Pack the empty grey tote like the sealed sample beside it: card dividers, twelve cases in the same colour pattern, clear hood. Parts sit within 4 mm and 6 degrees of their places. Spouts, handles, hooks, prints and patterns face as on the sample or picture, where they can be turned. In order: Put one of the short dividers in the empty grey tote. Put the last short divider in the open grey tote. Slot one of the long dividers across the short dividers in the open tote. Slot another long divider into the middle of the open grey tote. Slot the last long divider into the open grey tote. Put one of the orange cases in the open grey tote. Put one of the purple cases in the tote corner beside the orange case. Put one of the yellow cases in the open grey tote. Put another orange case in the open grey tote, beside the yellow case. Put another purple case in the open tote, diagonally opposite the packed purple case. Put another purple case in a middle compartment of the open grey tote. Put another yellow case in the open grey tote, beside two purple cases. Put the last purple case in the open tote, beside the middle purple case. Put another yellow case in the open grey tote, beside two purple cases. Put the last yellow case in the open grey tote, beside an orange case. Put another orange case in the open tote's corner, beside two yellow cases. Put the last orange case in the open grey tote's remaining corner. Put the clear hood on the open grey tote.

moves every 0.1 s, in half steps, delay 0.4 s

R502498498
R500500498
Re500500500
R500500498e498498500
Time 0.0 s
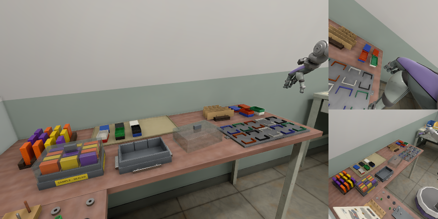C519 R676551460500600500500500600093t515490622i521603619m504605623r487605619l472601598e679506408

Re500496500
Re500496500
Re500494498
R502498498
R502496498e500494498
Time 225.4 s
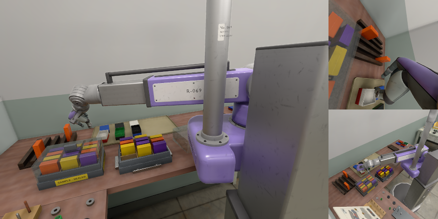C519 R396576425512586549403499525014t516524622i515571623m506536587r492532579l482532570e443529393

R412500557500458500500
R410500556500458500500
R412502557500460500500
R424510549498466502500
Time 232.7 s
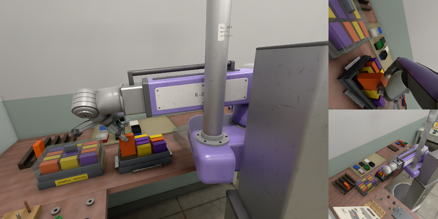C519 R459573384548586514472500596002t515532622i515565623m507533570r492529565l484531556e471526355

hold
hold
hold
hold
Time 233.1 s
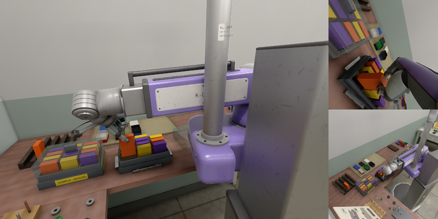C519 R459574383547586518471496595002t515532622i515565623m507533570r492529565l484531556e472528352

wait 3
R503498505
R502498509 B498500500
R501498514 B494500500
R501500518 B491500500
R502498523 B489500500
R503498527 B487500500
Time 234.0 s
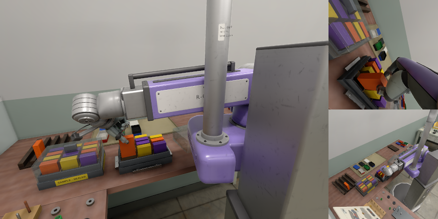C519 R459574383547586519471495595002t515532622i515565623m507533570r492529565l484531556e472528352

R502498531 B486500500
R502498533 B485500500
R502498535502498500500 B485500500
R502498533 B485500500
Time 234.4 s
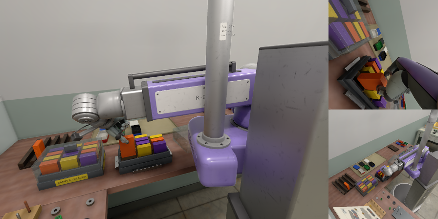C519 R459574383547586519471495595002t515532622i515565623m507533570r492529565l484531556e472528351

R502500531 B486500500
R503500525 B489500500
R502498521 B491500500
R503498517 B494500500
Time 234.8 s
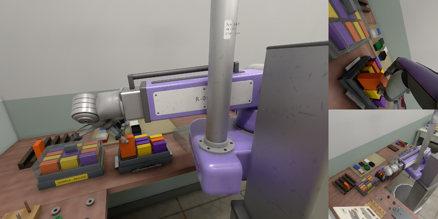C519 R459574383547586520470495595002t515532622i515565623m507533570r492529565l484531556e473528350

B496500500
hold
hold
hold
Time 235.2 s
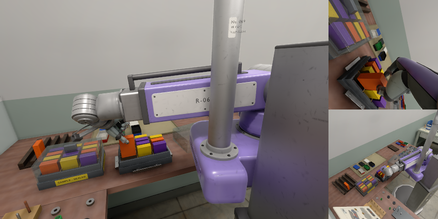C519 R459574383547586520470494595002t515532622i515565623m507533570r492529565l484531556e473529349

R503504496506500501500
R503508493509500504500
R503508494
R502506498504500501500
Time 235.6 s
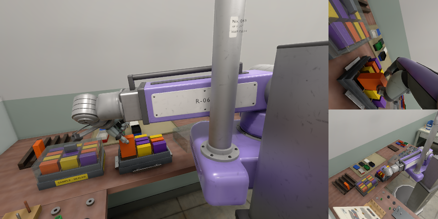C519 R459574383546586520470494595002t515532622i515565623m507533570r492529565l484531556e473529349

R502510502
R502518500
R502530502
R502538502
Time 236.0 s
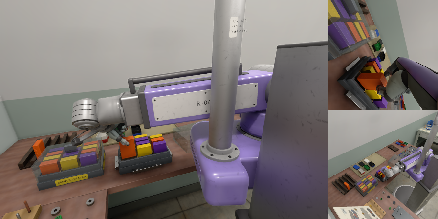C519 R459576382545586524470490595002t515532622i515565623m507533570r492529565l484531556e473531346

R501540504
R501538504498500502500
R501530504494500499500
R501524506492500499500t501507498i501492499
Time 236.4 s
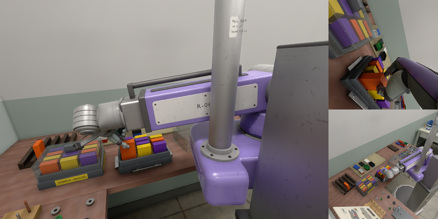C519 R459581382546586524470489595002t515532622i515565623m507533570r492529565l484531556e473535346

R501516504t500502499i500497499r500500499
R502508502496500499500t500499500i500501500r500500501
R502502498r499500500
R503498496r500500499
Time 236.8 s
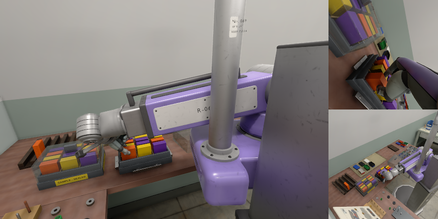C519 R459587383546586522470492595002t515532622i515565623m507533570r492529565l484531556e473540348

R503498493t500499500i500501500r500500499
R503498493t500497500i500503500
Rt500496500i500505500
Ri500504500
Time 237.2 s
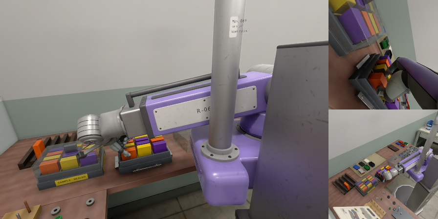C519 R459589383547586520470494595004t515530622i515566623m507533570r492529565l484531556e472541348

hold
Rt501497500i500501500m500500503r500500503l500500506
Rm500502511r500499505l499500505
Rt500498500i500499500m500501508r499502508l499501509
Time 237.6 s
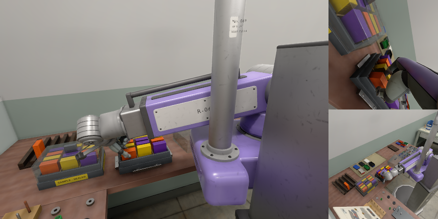C519 R459589381547586520470494595010t515527622i515571623m507533570r492529565l484531556e473541347

R502486500m500503510r499502506l499501506
R502462500500498500500m499502507r499501504l500501503
R489442502500490500500m499502507r500501503l500501502
R464434508500478500500m500501503r500501503l500501502
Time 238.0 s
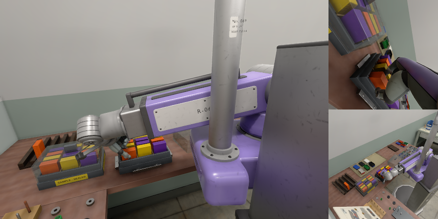C519 R459589381547586520470494595013t515524622i515572623m507534578r492528571l483531562e473541347

R432442514500466500500m500501502l500501505
R409456520498460500500
R396472521498456500500
R396480521498456500500
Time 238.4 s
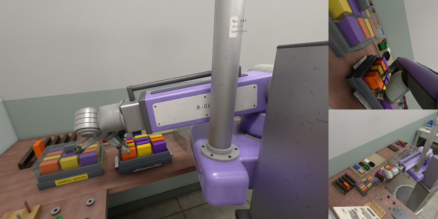C519 R457580382545586523464494593014t515524622i515571623m506536585r492531576l482532567e472533347

R398484522500456502500
R403486520500456502500
R405488521500454502500
R407490519498454500500
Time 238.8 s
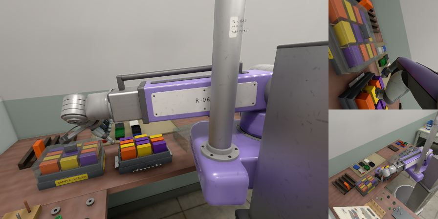C519 R438573386539586533440496580014t515524622i515571623m506536586r492531578l482532570e463528350

R408492522498456500500
R408496522498456500500
R407498521500454502500
R407500521500454502500
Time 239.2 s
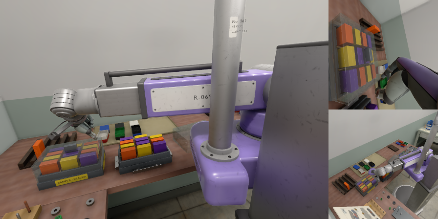C519 R419571390528586542420497560014t515524622i515571623m506536586r492531578l482532570e455525354

R409502520500456502500
R408504522500456500500
R407506521498456500500
R404508523498454500500
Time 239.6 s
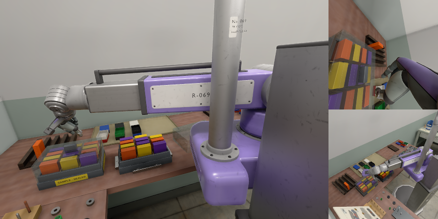C519 R398570394514586549405498531014t515524622i515571623m506536586r492531578l482532570e445525362

R402512522498454500500
R400514524500454500500
R398516524500456500500
R398518526500460502500
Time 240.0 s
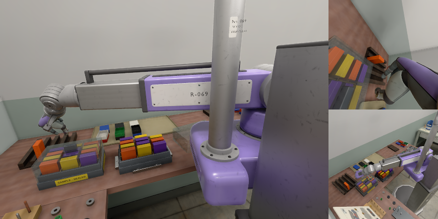C519 R382571397503586550400499506014t515524622i515571623m506536586r492531578l482532570e434525371

R406524523498464502500
R428534517498470500500
R453532512500478500500
R479520504
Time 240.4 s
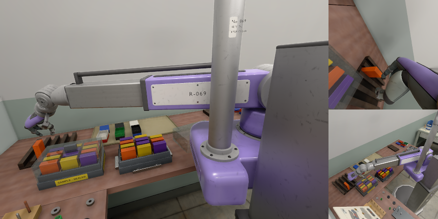C519 R362574402489586549402500478014t515524622i515571623m506536586r492531578l482532570e419528382

R496506501500496502500
R502500500
hold
hold
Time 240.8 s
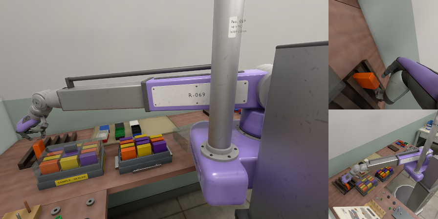C519 R350580404482586547407501464014t515524622i515571623m506536586r492531578l482532570e409532388

hold
hold
R502498498
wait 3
R502510500
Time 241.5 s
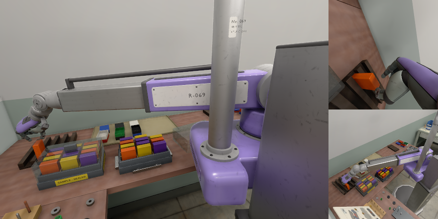C519 R350580404482586547407500463014t515524622i515571623m506536586r492531578l482532570e409532389

R502524502
R502534502
R502534500t500502500i500499500
R502526500t500505500i500496500
R502516500i500496500
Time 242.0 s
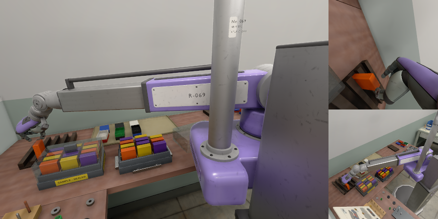C519 R350582404482586547407500463014t515524622i515571623m506536586r492531578l482532570e409534389

R502508500t500505500i500495500
Rt500504500i500495499
Rt500504500i500495499
Rt500501500i500499500
